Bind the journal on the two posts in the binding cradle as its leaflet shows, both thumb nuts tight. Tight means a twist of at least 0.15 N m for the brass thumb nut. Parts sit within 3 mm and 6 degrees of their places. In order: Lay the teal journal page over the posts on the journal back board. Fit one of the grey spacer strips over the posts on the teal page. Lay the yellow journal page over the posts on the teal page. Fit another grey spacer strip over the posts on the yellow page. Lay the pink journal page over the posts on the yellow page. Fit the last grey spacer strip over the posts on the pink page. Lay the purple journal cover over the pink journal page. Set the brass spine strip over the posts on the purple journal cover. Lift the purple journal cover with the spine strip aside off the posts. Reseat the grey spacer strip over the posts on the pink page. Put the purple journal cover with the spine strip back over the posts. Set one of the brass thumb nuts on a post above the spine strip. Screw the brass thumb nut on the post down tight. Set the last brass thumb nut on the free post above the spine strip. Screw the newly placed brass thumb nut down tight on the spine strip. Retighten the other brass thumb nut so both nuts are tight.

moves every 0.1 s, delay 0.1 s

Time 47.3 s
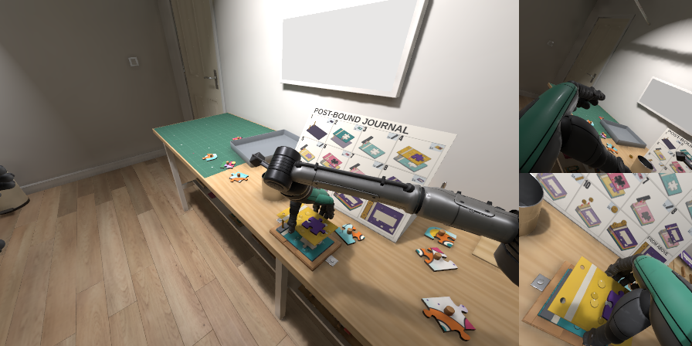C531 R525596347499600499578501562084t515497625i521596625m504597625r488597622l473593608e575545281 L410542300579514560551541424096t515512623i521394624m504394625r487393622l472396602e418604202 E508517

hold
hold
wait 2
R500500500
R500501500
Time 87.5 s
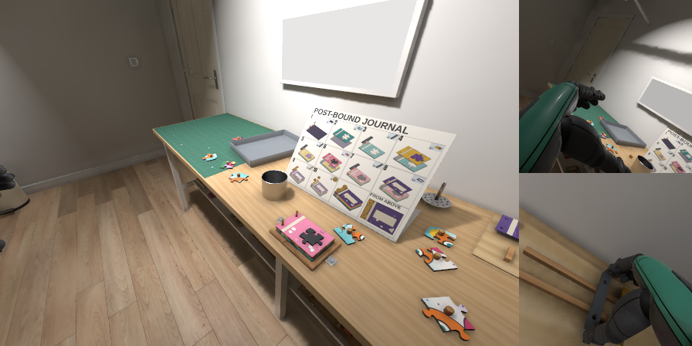C531 R706606297501600499584500555089t516499625i521599625m504608625r488606621l472602604e625543225 L410542300579514560551541424096t515512623i521394624m504394625r487393622l472396602e418605202 E508517

R485470501
R471471501
R457480501
R447491501500499501500
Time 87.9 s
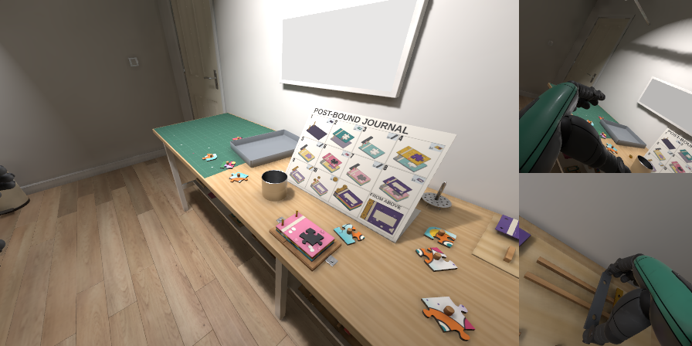C531 R698595297501600500584499554089t516499625i521599625m504608625r488606621l472602604e626540216 L410542300579514560551541424096t515512623i521394624m504394625r487393622l472396602e418604202 E508517

R442498501
R441499501
R440499501
R440499501e498503485
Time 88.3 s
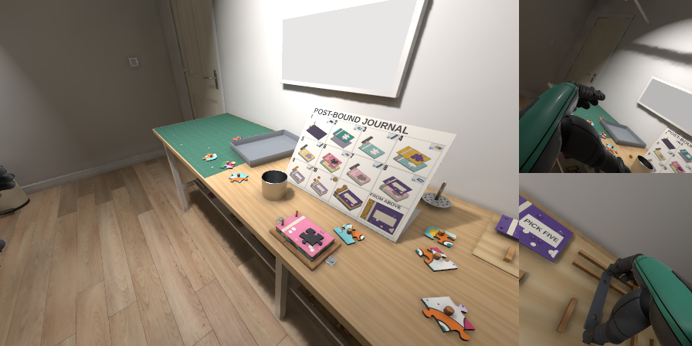C531 R674593297501600500584499555089t516499625i521599625m504608625r488606621l472602604e626541203 L410542300579514560551541424096t515512623i521394624m504394625r487393622l472396602e418604202 E508517

R441499501e498503490
R441499502e499503494
R441499502499499502500e500500498
R440500501e500500502
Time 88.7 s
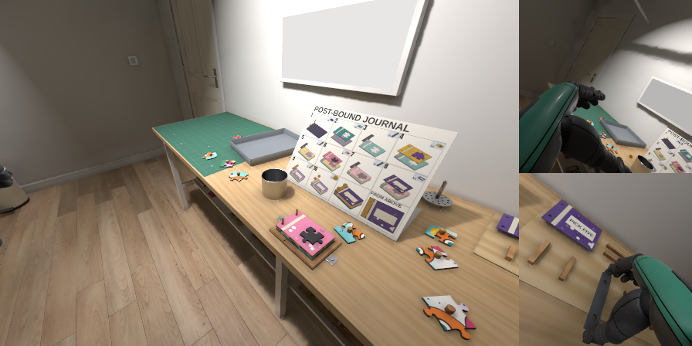C531 R650591297501600500583499555089t516499625i521599625m504608625r488606621l472602604e625541197 L409542300579514560551541424096t515512623i521394624m504394625r487393622l472396602e418604202 E508517

R441499501e501499506
R441499501
R441499502
R441500503
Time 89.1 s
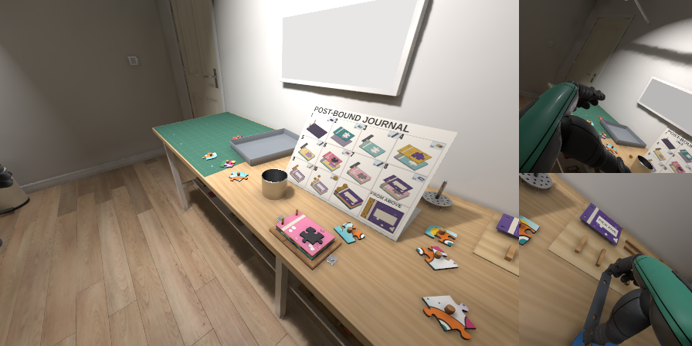C531 R626591298501600500583499555089t516499625i521599625m504608625r488606621l472602604e626541199 L409542300579514560551541424096t515512623i521394624m504394625r487393622l472396602e418604202 E508517

R441499506499499501500
R442500509e502494539
R443500514e500491547
R445499518e495489554
